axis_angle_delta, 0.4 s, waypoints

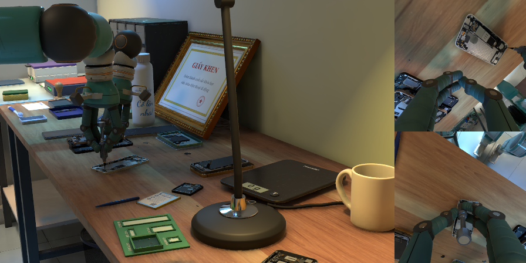R 499 -117 70, 0 0 -100, -53 85 0, 4, tips 0 -11 144, 12 11 146, -12 11 146. L 557 18 49, -28 -13 -95, -70 -65 30, 0, tips 0 5 145, 12 -3 147, -12 -5 146. Base. Camera 172 -1256 391, 43 87 -25, 90 -45 -2

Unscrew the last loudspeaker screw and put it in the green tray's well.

right position: 0.0 -0.2 -0.1; gripper: 0.0; thumb: 0.0 2.0 -1.1; index: 0.0 -1.7 -0.8; middle: 0.0 -1.7 -0.8
left thumb: 0.0 -0.2 0.0; index: 0.0 0.2 -0.1; middle: 0.0 0.1 -0.1
base: 0.0 0.0 0.0
